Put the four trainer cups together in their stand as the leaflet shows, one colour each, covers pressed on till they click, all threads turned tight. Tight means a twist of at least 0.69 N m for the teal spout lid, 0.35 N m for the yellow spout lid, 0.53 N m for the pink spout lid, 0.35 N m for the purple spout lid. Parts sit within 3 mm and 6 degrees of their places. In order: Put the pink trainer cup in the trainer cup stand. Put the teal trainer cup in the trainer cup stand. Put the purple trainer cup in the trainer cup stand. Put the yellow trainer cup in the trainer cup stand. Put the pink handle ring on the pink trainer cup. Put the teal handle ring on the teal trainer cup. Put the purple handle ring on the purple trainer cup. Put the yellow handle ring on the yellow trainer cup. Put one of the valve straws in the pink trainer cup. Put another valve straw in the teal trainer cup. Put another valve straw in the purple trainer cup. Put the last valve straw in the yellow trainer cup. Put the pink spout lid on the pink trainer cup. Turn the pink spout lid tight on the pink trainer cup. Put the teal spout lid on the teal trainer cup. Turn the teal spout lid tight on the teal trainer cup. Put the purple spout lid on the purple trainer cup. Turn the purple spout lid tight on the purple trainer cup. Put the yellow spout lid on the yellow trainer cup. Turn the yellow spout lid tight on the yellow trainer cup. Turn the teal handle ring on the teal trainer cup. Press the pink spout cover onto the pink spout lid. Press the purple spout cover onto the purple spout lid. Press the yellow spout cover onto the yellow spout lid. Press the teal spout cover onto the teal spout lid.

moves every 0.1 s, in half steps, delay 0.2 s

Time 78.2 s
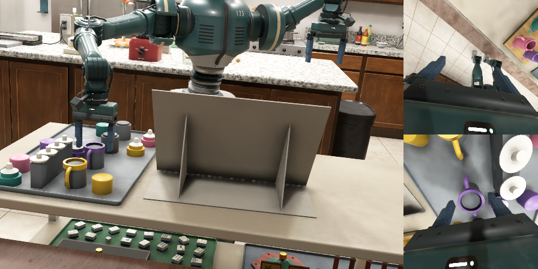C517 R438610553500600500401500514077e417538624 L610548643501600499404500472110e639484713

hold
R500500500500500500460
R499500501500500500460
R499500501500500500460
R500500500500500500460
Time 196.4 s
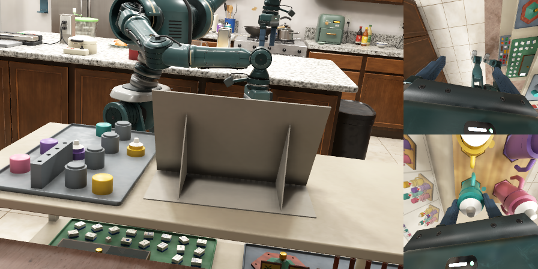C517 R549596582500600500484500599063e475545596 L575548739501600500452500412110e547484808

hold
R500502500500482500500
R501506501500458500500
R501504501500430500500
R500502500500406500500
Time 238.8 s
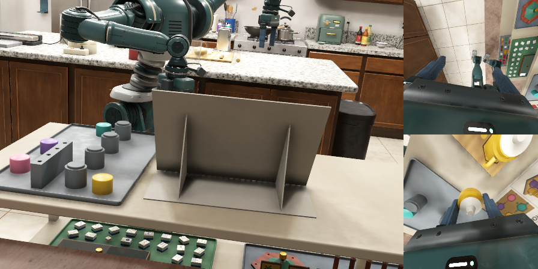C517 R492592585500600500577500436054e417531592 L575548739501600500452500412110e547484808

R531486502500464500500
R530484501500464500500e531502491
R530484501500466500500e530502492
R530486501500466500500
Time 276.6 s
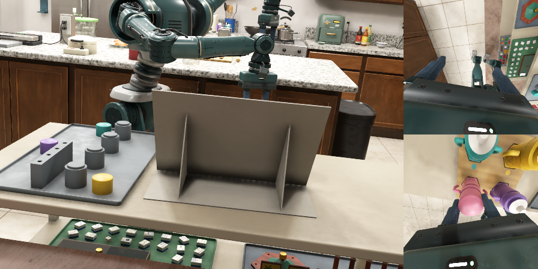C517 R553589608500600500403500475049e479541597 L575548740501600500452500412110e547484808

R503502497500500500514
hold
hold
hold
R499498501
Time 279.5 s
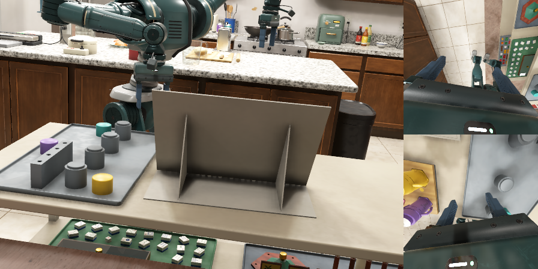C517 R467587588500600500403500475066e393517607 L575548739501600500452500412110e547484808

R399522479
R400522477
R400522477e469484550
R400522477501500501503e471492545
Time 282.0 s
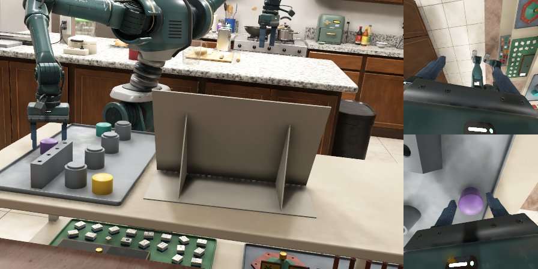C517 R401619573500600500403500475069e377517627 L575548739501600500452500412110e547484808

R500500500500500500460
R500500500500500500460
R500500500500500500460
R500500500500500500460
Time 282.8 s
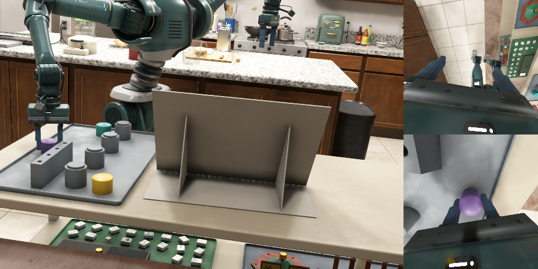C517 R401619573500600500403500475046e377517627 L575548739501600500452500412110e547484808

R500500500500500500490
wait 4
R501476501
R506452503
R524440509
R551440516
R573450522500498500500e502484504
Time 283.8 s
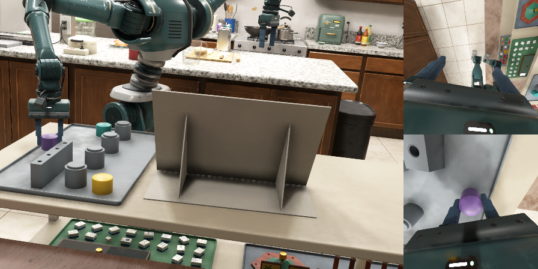C517 R402612573500600500403500475046e376513630 L575548739501600500452500412110e547484808

R586462526
R591470529500498500500
R594474531501496499500
R596474530501494499500
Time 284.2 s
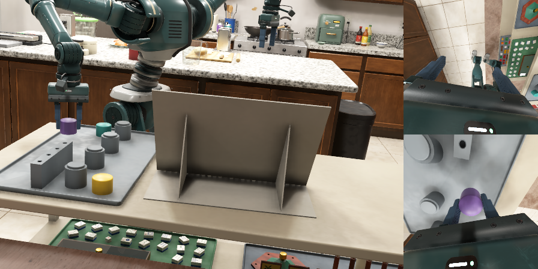C517 R419602579500600500404500474046e378509629 L575548739501600500452500412110e547483808

R593474530500494500500e518512467
R593474530500496500500e519520463
R594472529500496500500
R596472530501494499500
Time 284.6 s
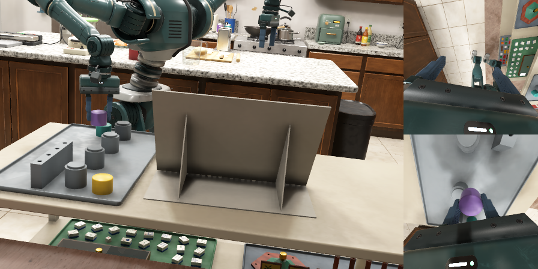C517 R440596586500600500405500470046e382511621 L575548739501600500452500412110e547484808

R594474531501494499500
R593474530500496500500
R593474530500496500500
R594474529500494500500
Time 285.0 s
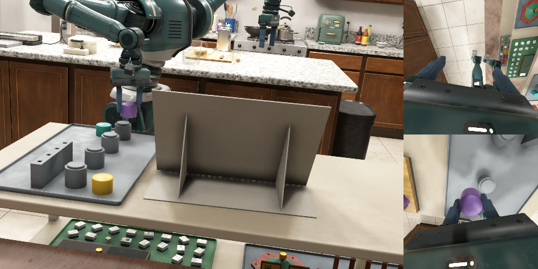C517 R461590592500600500406500466046e392517609 L575548739501600500452500412110e547484808

R596474530500494500500
R596472530500496500500
R594472529501496499500
R594474529501494499500
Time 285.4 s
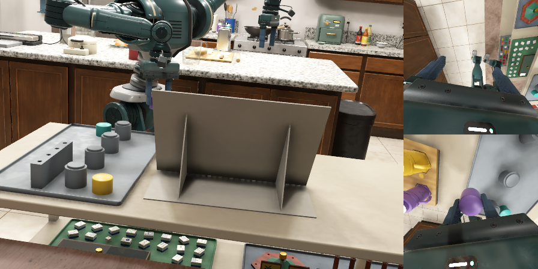C517 R482584599499600500407500463046e409526595 L575548739501600500452500412110e547484808

R593474530499494499500
R594474531e610518477
R593474530500498500500e611514487
R591482529500498500500e606516496
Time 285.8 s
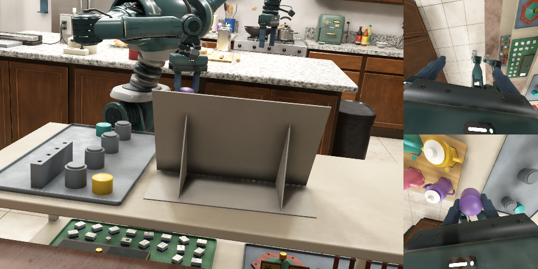C517 R503577606500600500409500459046e433533588 L575548739501600500452500412110e547484808

R583498526e593512503
R557518518
R530534509
R509530503
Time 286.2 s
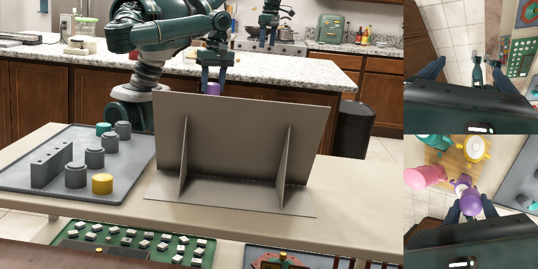C517 R522575612499600500409500458046e453536588 L575548739501600500452500412110e547484808

R501518501
R500508500
hold
hold
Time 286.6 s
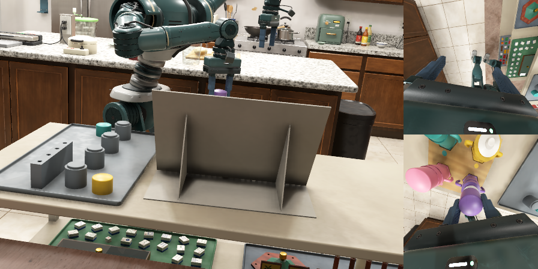C517 R524581613500600500409500459046e454538589 L575548739501600500452500412110e547484808

hold
hold
R499504499
R500510497
R500512497
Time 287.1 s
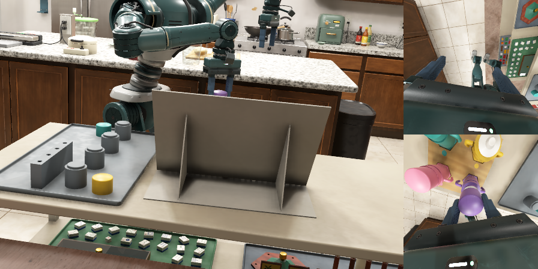C517 R524581613500600500409500458049e453538589 L575548739501600500452500412110e547484808

R500510500
R500510500
R500510500
R500510500
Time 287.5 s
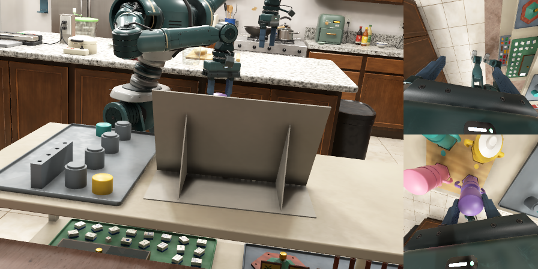C517 R524584613500600500409500458049e453539589 L575548739501600500452500412110e547484808

R500510500
R500510500
R500512500
R500512500
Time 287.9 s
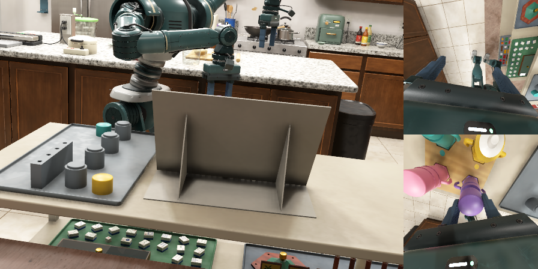C517 R524586612500600500409500458049e453540589 L575548739501600500452500412110e547484808

R500510500
R500510500
R500510500
R500510500
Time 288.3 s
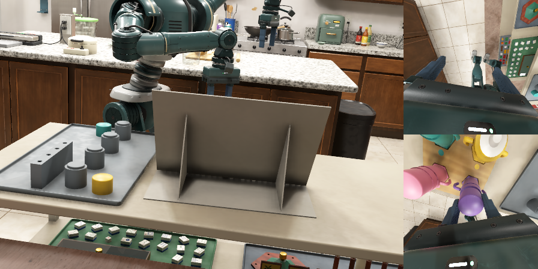C517 R524588612500600500409500459049e453541589 L575548739501600500452500412110e547484808

R500512500
R500516500
R500522500
R500526500
R500528500
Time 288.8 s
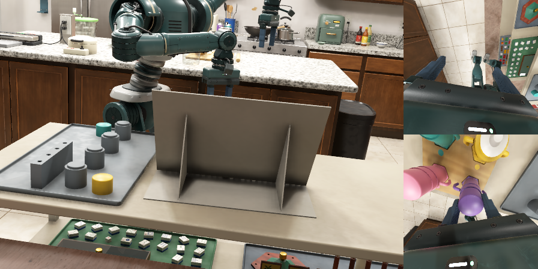C517 R524589612500600500409500459049e452541589 L575548740501600500452500412110e547484808

R501502499
hold
hold
R500502500
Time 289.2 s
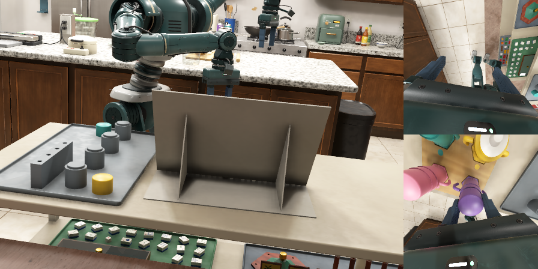C517 R524589612500600501409500459049e453541589 L575548739501600500452500412110e547484808

hold
hold
R500502500499500499514
hold
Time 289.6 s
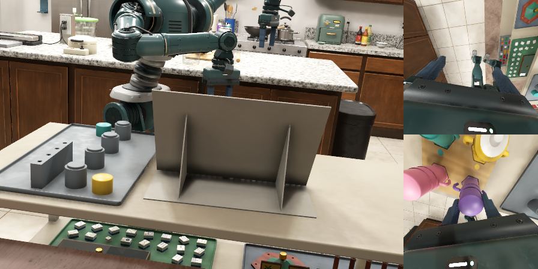C517 R524589612500600501409500459049e453541589 L575548739501600500452500412110e547484808

hold
hold
hold
hold
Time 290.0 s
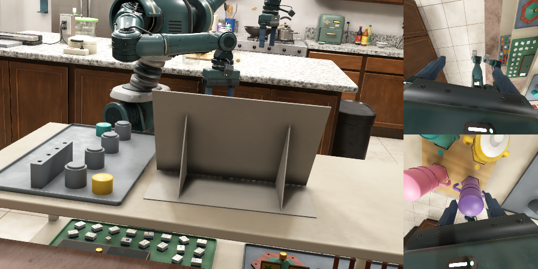C517 R524589612500600500409500459063e452541589 L575548739501600500452500412110e547484808

R500472500
R500444500
R499424499
R494420497
R474438484
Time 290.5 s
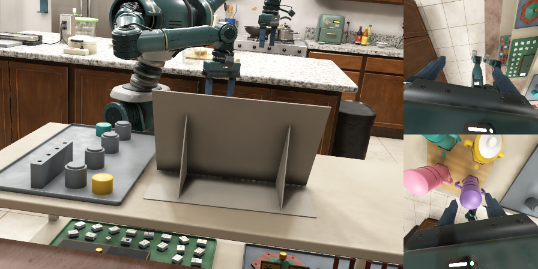C517 R524578612501600500409501459063e453538589 L575548739501600500452500412110e547484808

R450462469
R429486455500502500500
R417504448497504500500
R412510444497506500500
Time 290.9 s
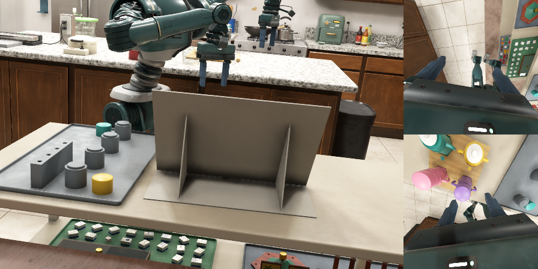C517 R514569606501600500409501459063e443533588 L575548739501600500452500412110e547484808

R412510444497506500500
R414510446497506500500
R414512446497508500503
R412512444496508499500
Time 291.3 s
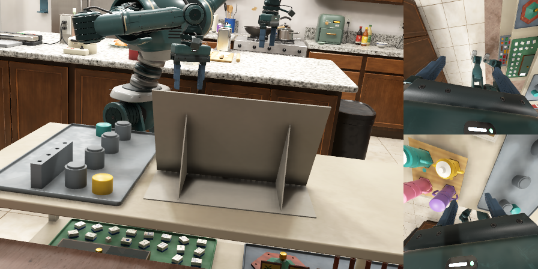C517 R494571594501600497407500463063e419529591 L575548739501600500452500412110e547484808

R412512444496506499500
R415512444497506500500
R418514441497506500500e440476543
R422518434496506499500e449486540
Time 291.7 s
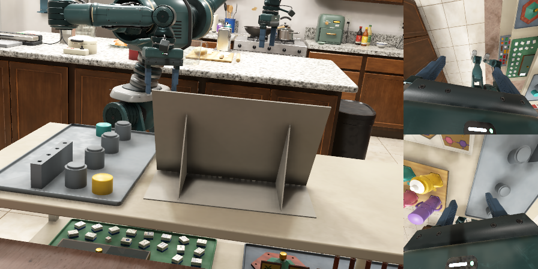C517 R475574581502600494405500468066e401522601 L575548739501600500452500412110e547484808

R429520427496508499500
R437524421497508500500
R444528417497506500500
R455532413496506499500
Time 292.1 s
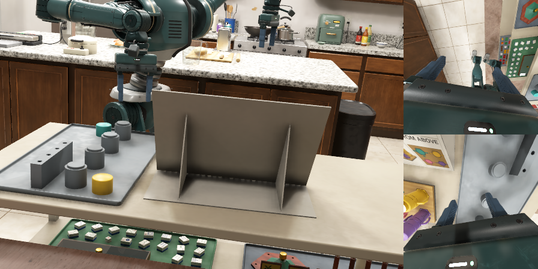C517 R459579565502600492404500473066e393519607 L575548739501600500452500412110e547484808

R464536410496508499500
R472538407494508500500
R479538403494506500503
R490536403496506499500
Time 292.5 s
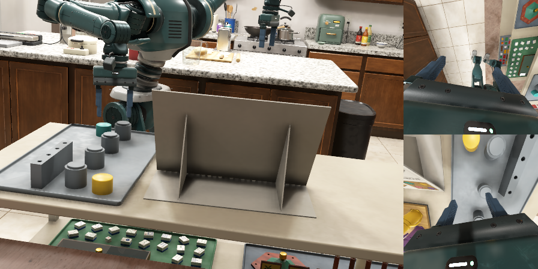C517 R450586545503599489402500479066e396520604 L575548739501600500452500412110e547484808

R500536404497506500500
R514536403497504500500
R523538409497502500500
R522544433
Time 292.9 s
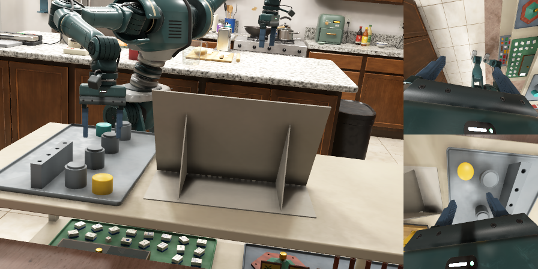C517 R449594524503599488402500483069e411527595 L575548739501600500452500412110e547484808

R517544461
R511532483497500500500
R506520494
hold
